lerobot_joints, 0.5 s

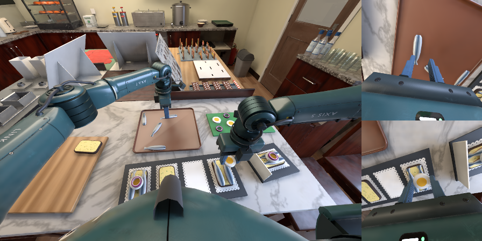R joints 104 53 -113 137 -93 76 81, 307 -183 73, 0 -1 -100, 2 -100 1, 41. L joints 84 4 -89 49 -94 86 140, 584 33 49, -1 -2 -100, -100 -8 1, 34. Torso joints 388. Base. Camera 111 -5 468, 70 -5 -71, -7 -100 0
{"right_j1.pos": 104.3, "right_j2.pos": 53.4, "right_j3.pos": -113.0, "right_j4.pos": 136.7, "right_j5.pos": -92.6, "right_j6.pos": 76.4, "right_j7.pos": 80.9, "right_grip.pos": 37, "left_j1.pos": 83.9, "left_j2.pos": 4.5, "left_j3.pos": -89.4, "left_j4.pos": 49.3, "left_j5.pos": -93.8, "left_j6.pos": 85.6, "left_j7.pos": 139.7, "left_grip.pos": 31, "t1.pos": 387.8, "forward.pos": 0.0, "left.pos": 0.0, "turn_left.pos": 0.0}

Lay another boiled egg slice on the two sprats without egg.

{"right_j1.pos": 103.4, "right_j2.pos": 50.4, "right_j3.pos": -112.2, "right_j4.pos": 138.7, "right_j5.pos": -93.1, "right_j6.pos": 75.8, "right_j7.pos": 86.0, "right_grip.pos": 33, "left_j1.pos": 83.6, "left_j2.pos": 3.4, "left_j3.pos": -89.3, "left_j4.pos": 43.8, "left_j5.pos": -94.0, "left_j6.pos": 84.7, "left_j7.pos": 140.1, "left_grip.pos": 31, "t1.pos": 388.9, "forward.pos": -0.1, "left.pos": 0.1, "turn_left.pos": 0.0}
